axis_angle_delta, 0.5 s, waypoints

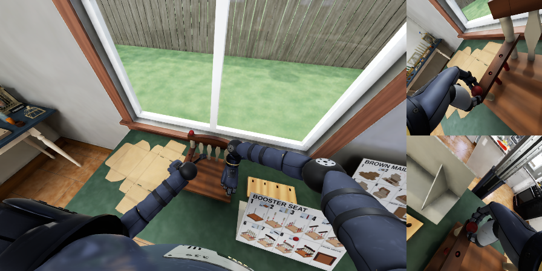R 413 -52 174, 1 0 -100, -100 -5 -1, 23, tips 15 28 124, 23 65 125, 6 65 125, -10 40 65, -21 40 59. L 421 220 174, 0 0 -100, -52 -85 0, 21, tips 14 -30 124, 23 -67 125, 6 -65 124, -10 -40 62, -21 -40 56. Base. Head 14 49. Camera 125 18 877, 63 16 -76, 25 -97 0

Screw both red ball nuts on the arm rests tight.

right position: 0.0 0.0 0.0; rotation: 0.00 0.00 -1.00 61.0; gripper: 0.6; thumb: 0.4 2.8 -1.0; index: -0.2 -1.4 -0.5; middle: -0.1 -1.4 -0.6; ring: 0.0 0.0 -0.5; little: 0.1 0.1 -0.4
left position: 0.1 0.0 0.0; rotation: 0.00 0.00 -1.00 61.5; gripper: 0.6; thumb: 0.3 -2.5 -0.9; index: -0.2 1.2 -0.3; middle: 0.0 1.0 -0.3; ring: 0.0 0.0 -0.4; little: 0.0 -0.1 -0.4
base: 0.0 0.0 0.0
head: 0.1 0.0
